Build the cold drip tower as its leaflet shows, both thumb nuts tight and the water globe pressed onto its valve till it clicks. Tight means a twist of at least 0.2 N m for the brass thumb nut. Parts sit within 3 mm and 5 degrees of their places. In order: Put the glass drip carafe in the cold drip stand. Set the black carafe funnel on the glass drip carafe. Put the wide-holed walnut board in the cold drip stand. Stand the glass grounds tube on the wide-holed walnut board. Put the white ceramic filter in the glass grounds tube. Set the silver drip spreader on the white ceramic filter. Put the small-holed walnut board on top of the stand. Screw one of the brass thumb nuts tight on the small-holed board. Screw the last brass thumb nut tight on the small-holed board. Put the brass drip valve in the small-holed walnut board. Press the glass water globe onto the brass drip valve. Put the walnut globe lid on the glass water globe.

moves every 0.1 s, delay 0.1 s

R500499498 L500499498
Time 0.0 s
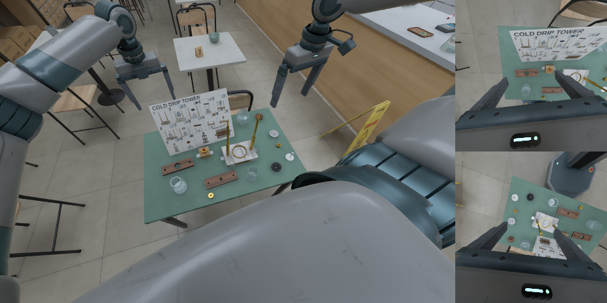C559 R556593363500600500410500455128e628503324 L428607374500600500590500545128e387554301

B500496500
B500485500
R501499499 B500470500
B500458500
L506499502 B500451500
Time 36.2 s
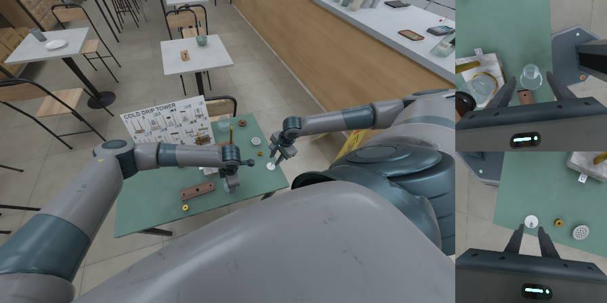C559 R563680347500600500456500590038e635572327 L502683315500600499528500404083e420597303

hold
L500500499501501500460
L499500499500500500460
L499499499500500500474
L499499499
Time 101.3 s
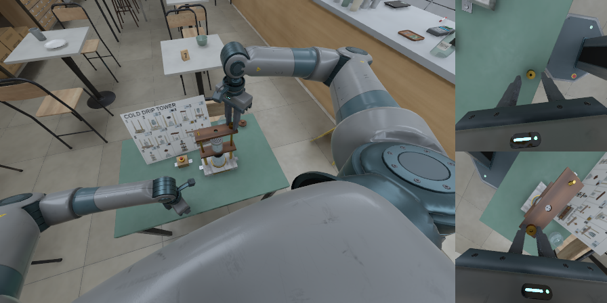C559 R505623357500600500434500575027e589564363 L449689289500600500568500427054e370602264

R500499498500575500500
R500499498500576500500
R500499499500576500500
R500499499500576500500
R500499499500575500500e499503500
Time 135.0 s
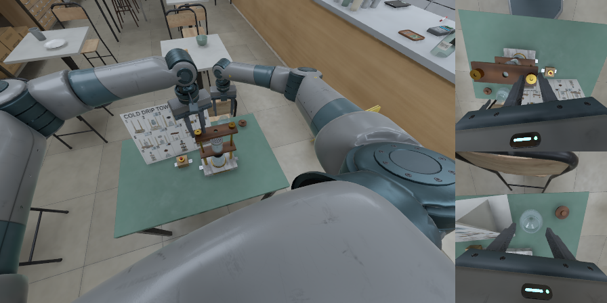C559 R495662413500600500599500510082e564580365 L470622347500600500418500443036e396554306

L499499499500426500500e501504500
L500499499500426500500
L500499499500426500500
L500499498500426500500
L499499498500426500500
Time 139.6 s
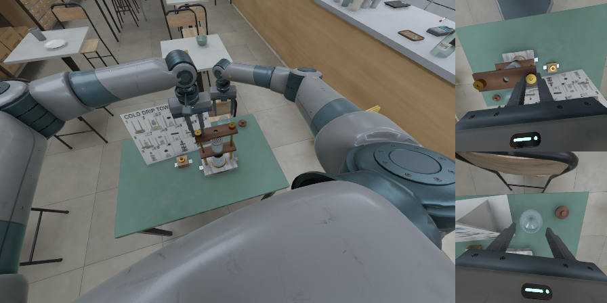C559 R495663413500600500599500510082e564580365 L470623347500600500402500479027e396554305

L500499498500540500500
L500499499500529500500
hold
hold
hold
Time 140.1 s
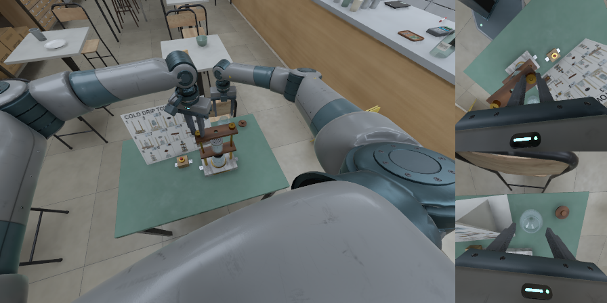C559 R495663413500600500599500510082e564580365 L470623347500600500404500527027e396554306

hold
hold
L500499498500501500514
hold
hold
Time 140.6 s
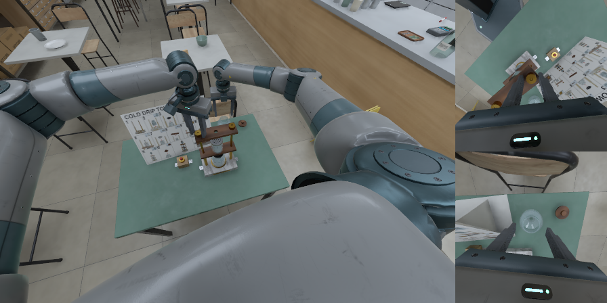C559 R495663413500600500599500510082e564580365 L470623347500600500404500529040e396554306

hold
L499498499
L499491499
L497483499500500500503
L489471500500495500500e492481497
L477465502500490500506
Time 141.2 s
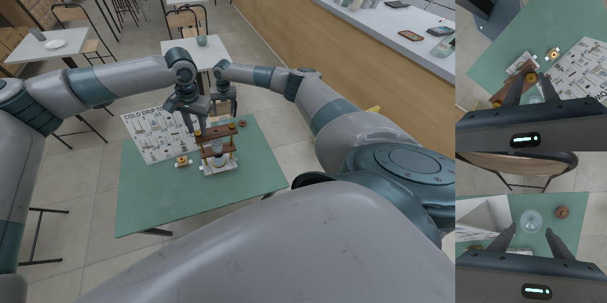C559 R495663413500600500599500510082e564580365 L470620347500600500404500529043e396553306

L464472504500483500500
L455487505500479500504
L450509506500476500500
L449527507500476500503
L453543506500478500500
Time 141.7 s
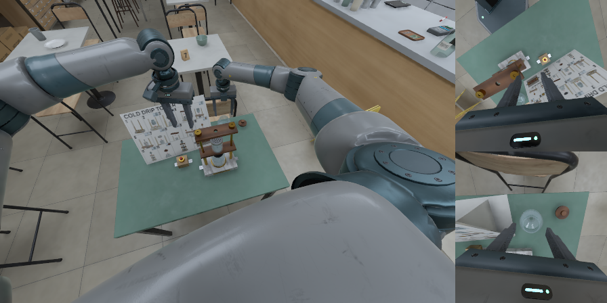C559 R495662413500600500599500510082e564580365 L455614349500600500400500505056e387546301

L458554505500480500500
L466562503501484500500e484535485
L471567502501486500500
L478569502501489500500
L482571501500492500500
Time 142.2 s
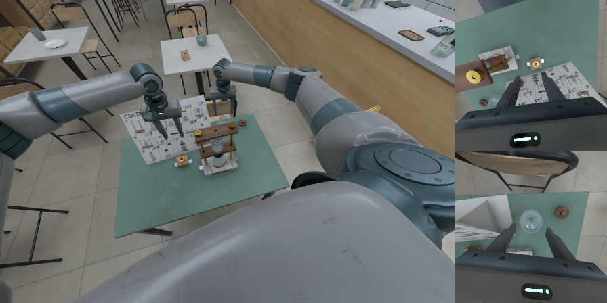C559 R495662413500600500599500510082e564580365 L441636352500600500402500481056e379559294

L486572500500494501500
L489573500501495501500
L493572499
L495568499501498500500
L497556499
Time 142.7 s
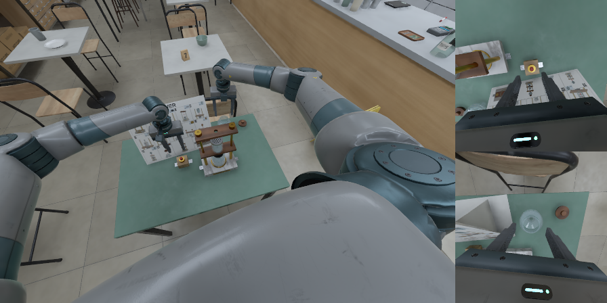C559 R495662413500600500599500510082e564580365 L436665352500600499404500473056e380576291

L498541498e510522498
L499524499
L500511499
hold
hold
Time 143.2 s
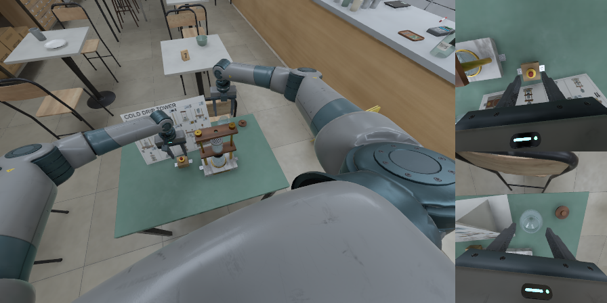C559 R495662413500600500599500510082e564580365 L435679352500600499404500473056e384584290

hold
L500504499
L500511499
L500521499
L499527499
L499527499
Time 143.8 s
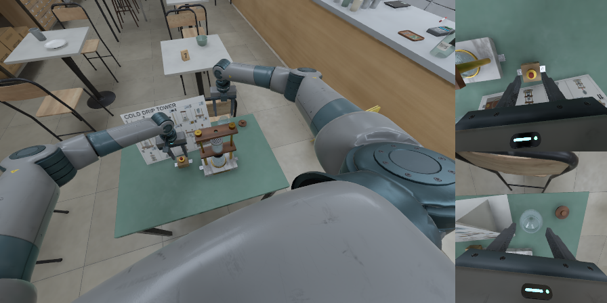C559 R495662413500600500599500510082e564580365 L436682352500600500404500473056e385586290

L499523498
L500514499
L500507498
hold
L500500499501500500460
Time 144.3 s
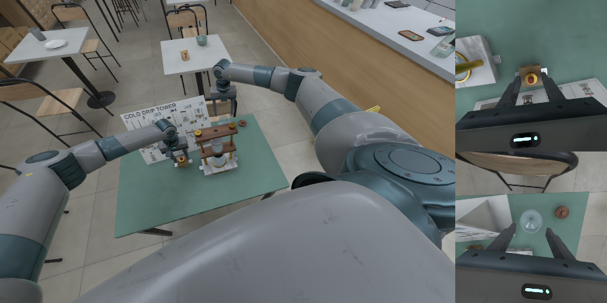C559 R495662413500600500599500510082e564580365 L435690352500600499404500473056e387591289

hold
hold
L500499499500500500500
L500497499
L500490499
L500480499
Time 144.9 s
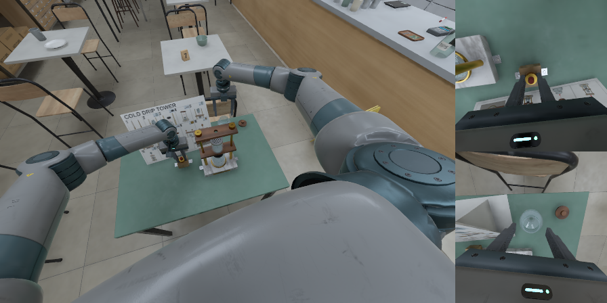C559 R495662413500600500599500510082e564580365 L436690352500600500404500473031e387591289

L500462499
L500446500
L502433503e488463508
L505427506e492459511
L509425510e499458515
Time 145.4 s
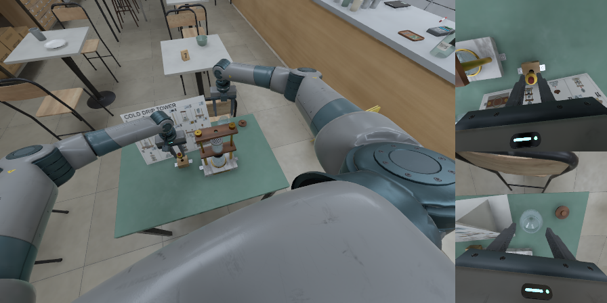C559 R495662413500600500599500510082e564580365 L436676353500600501404500473031e383584290

L513425514e505460517
L517426517e510459519
L522428518
L526429518
L531431517
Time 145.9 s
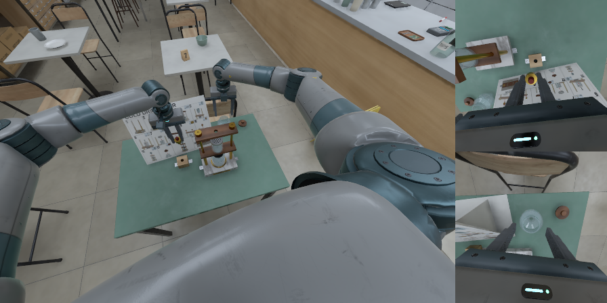C559 R495662413500600500599500510082e564580365 L441647359500600500404500473031e384567296

L537433513
L543436509
L548442501
L554447493e534469519
L558456483
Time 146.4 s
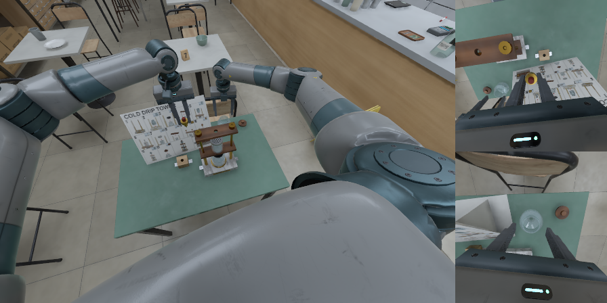C559 R495662413500600500599500510082e564580365 L455622364500600500404500473031e394553304

L561464474
L562476468
L560486467
L548498474
L533505483
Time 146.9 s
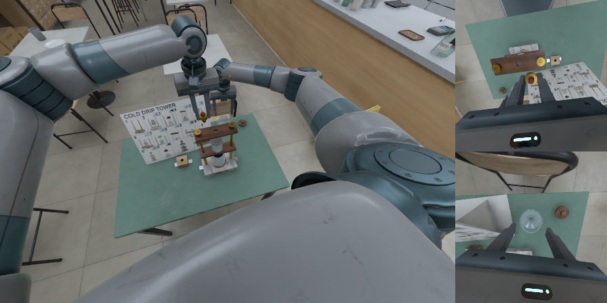C559 R495662413500600500599500510082e564580365 L479609356500600500404500473031e407545310

L517507491
hold
hold
L501500498
hold
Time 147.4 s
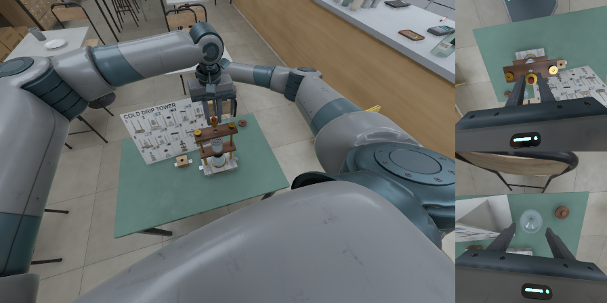C559 R495662413500600500599500510082e564580365 L487611352500600500404500473031e412546312

hold
L500503498
L500508498
L500512498
L500514498
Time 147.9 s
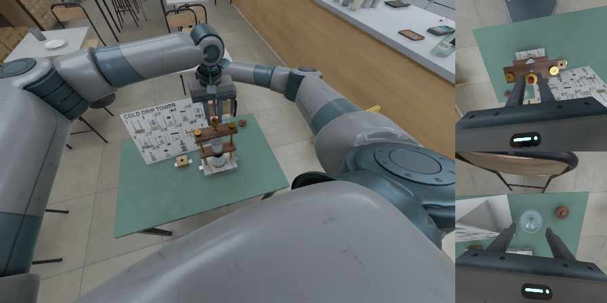C559 R495662413500600500599500510082e564580365 L488612352500600500404500473031e412547312

L500514498
L500516498
L499517499
L499518499e499510499
L499516499e499508499
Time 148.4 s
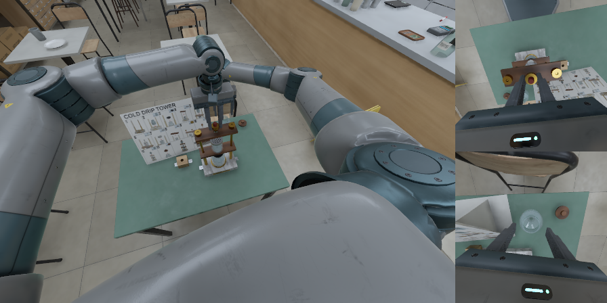C559 R495662413500600500599500510082e564580365 L488618351500600500404500473031e412551312

L499512499
L499508498
hold
hold
R500504499 L500500498500500500515
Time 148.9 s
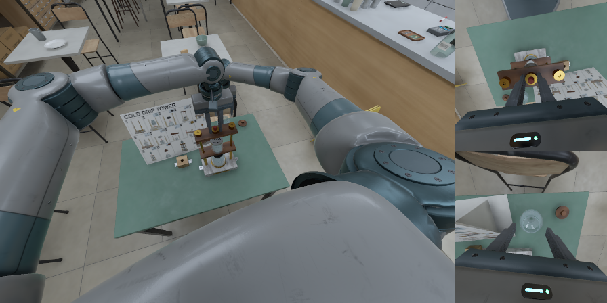C559 R495662413500600500599500510082e564580365 L488623352500600500404500473031e412554312

R500511499
R500522499
R500529499
R500529498
R500525498 L499499499
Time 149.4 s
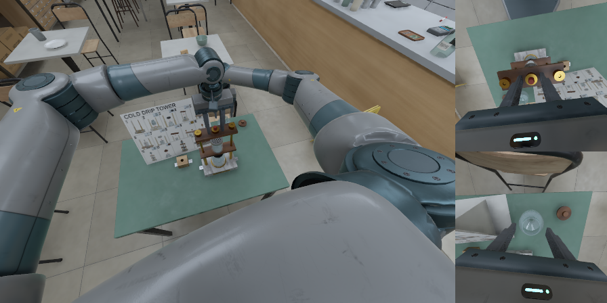C559 R495668413500600500599500510082e562583364 L488624352500600500404500473046e412554312

R500515498
hold
R500502499
R500500499500500500460
R500499499500500500460 L500499498
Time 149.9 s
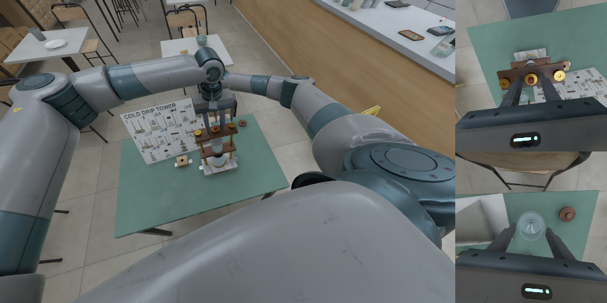C559 R495675413500600500599500510082e561586363 L488624352500600500404500473046e412554312

R500499499500500500460
hold
R500497499 L500498498
R500490499 L500492498
R500479498 L498484498
R499461496500499500500 L492470494
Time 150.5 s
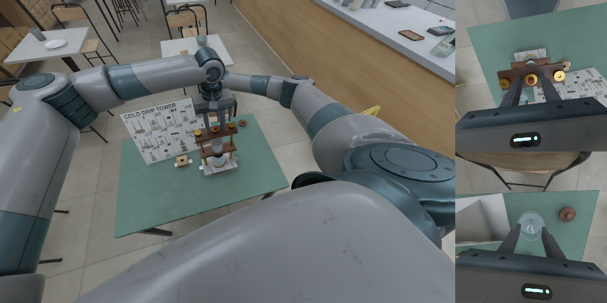C559 R495674413500600500599500510055e561586363 L488623352500600500404500473046e413554312

R498446492500498500500 L483461488
R497434485500495500500 L469462478
R497429477500493500500 L457471469
R496428469500491500500 L447484464
R496428465500489500500e515467506 L443494461e442497471
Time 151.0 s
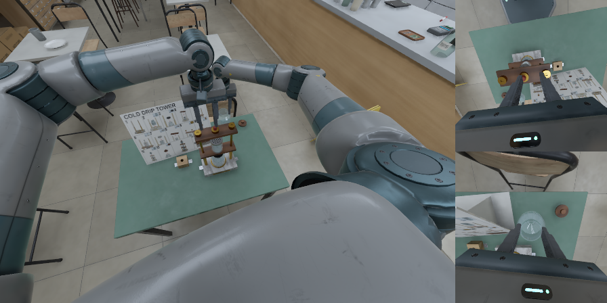C559 R494655410500600500599500514055e566577365 L480611347500600500404500473046e403547309

R496430461499488500500 L442501460
R496430459499487500500 L442506460
R496432457499487499500 L442508459
R495432456499486499500 L442510460
R495434455499486499500 L443508460
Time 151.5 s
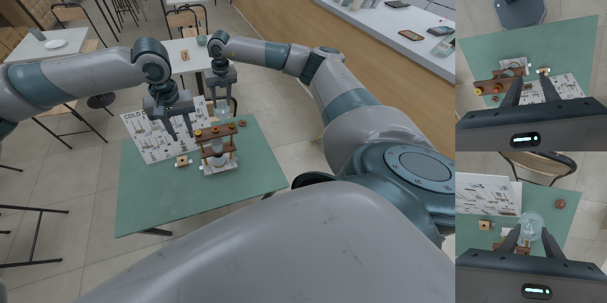C559 R493629396499600501596500529055e573565367 L458611332500600501404500473046e381547296

R494435453499485500500 L446506463
R494436451500485500500e498465503 L458500470
R495438449500484500500e495456504 L471495479
R495440447500483500500e495450502 L484493487
R495445444499482500500e491451501
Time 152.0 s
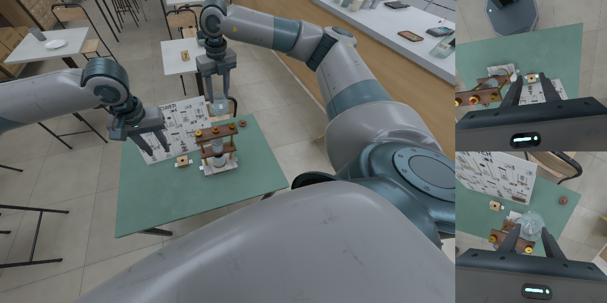C559 R491605379500600501588500548055e574553368 L440614320500600500404500473046e364550281

R493452440499481500500e488457500
R493461438499480500500e485470501
R494478448499484500500e485484501
R496493462499488500500e488494501
R498502478
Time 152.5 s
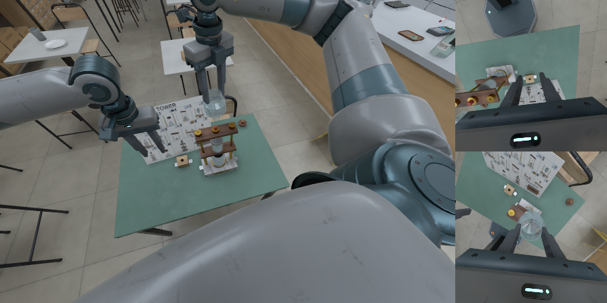C559 R488587357500600501573500568055e571537369 L437612318500600500404500473046e363548279

hold
hold
hold
hold
hold
hold
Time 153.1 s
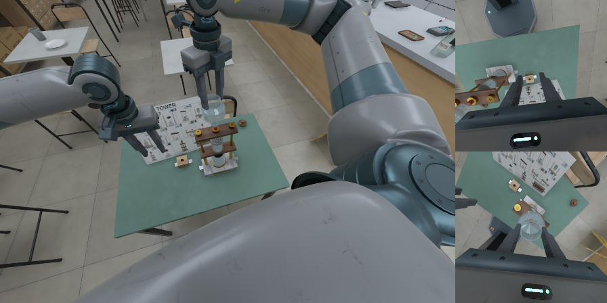C559 R488587352500600500570500572055e569537369 L437612318500600500404500473046e363548279

R500503499
R501507499
R501512499
R501514498
R500515498
R500514498
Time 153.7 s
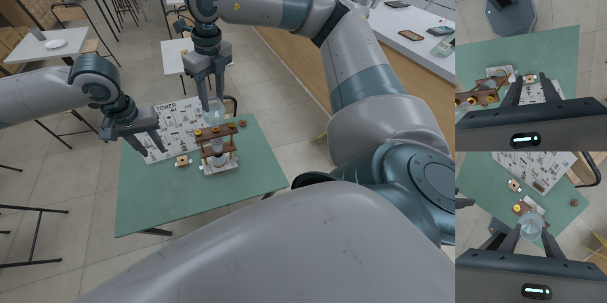C559 R488591352500600500570500572055e570539369 L437612318500600500404500473046e363548279

R500512498
R500511498
R500509499
R500507499
R500509499
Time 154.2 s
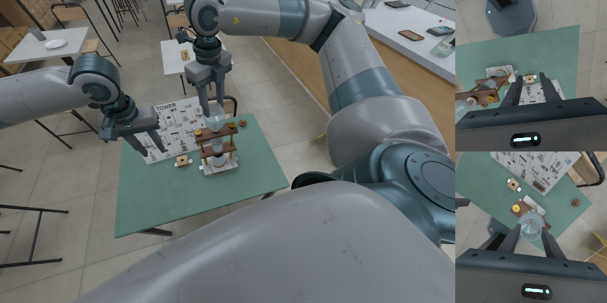C559 R488596352500600500570500572055e570542369 L437612318500600500404500473046e363548279

R500512499
R500515499
R500516499
R500516499
hold
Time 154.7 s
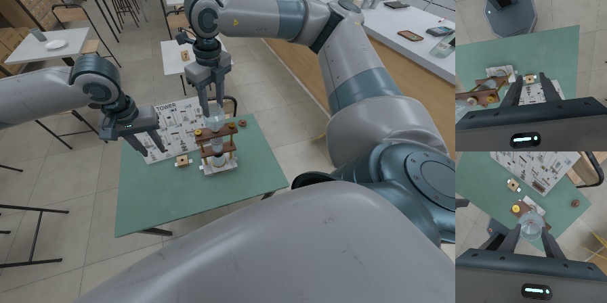C559 R488596353499600501569500572055e570542370 L437612319500600500404500473046e362548280

hold
hold
R500511498
R501508498
R501503498
R501499498 L500499500
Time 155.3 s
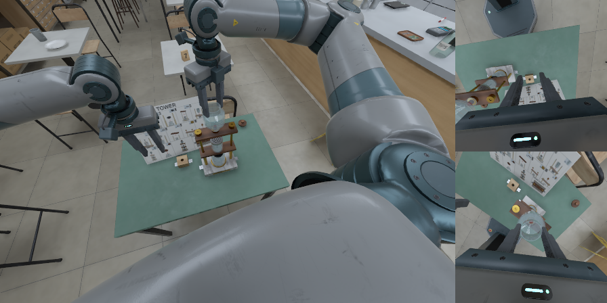C559 R487596353500600501570500572055e569542370 L437612319500600500404500473046e362548280

R500497498
R500495498
R500494498
hold
hold
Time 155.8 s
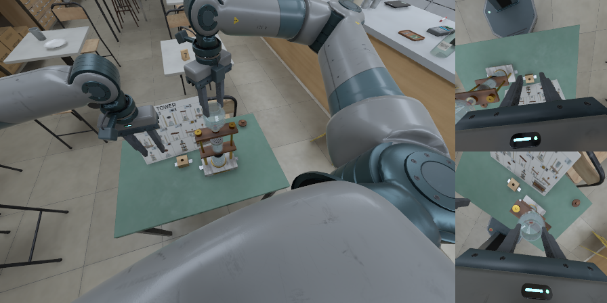C559 R488595352500600500570500572055e570542369 L437611318500600500404500473046e363548279

hold
hold
R500501498
R500504498
R500505498
hold
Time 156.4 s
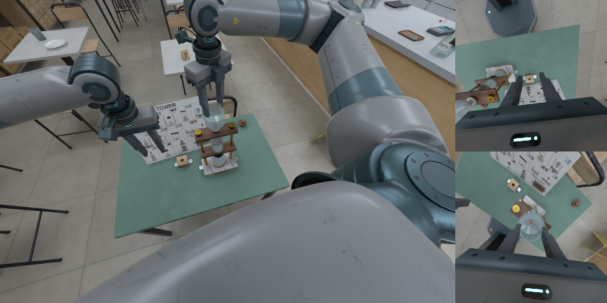C559 R488596352500600500570500572055e570542369 L437612319500600500404500473046e363548279

hold
hold
R500501499500500500515
hold
hold
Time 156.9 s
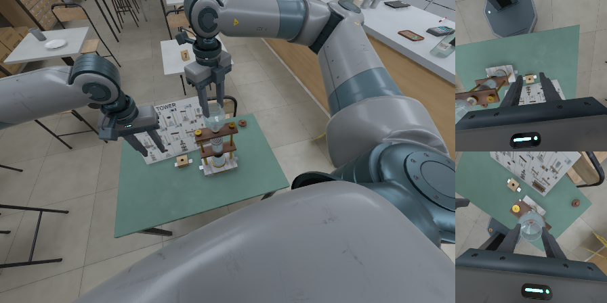C559 R488596352500600500570500572070e570542369 L437612319500600500404500473046e363548279

hold
R500498498
R500491498
R501482501500500500497
R507471512
R514465526500500500494e515476495
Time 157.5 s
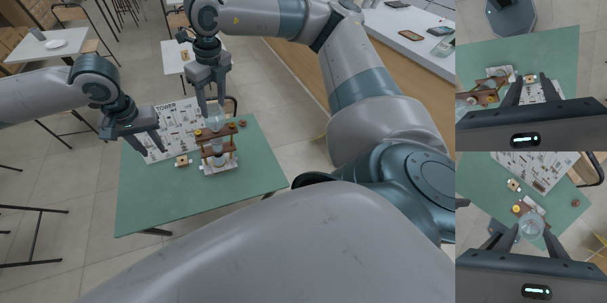C559 R488595352500600500570500572067e570541369 L437612319500600500404500473046e363548279

R522473542e525481493
R529486554500500500496
R532504560
R533517562500500500496
R532529560
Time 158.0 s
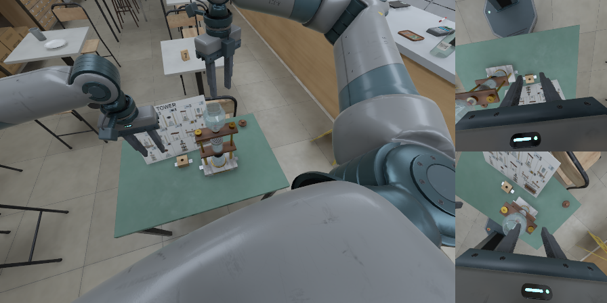C559 R496586368500600500569501572057e579536367 L437611319500600500404500473046e363548279

R531537558501500499497
R529544554
R527549551
R525554547
R523557544501500500496
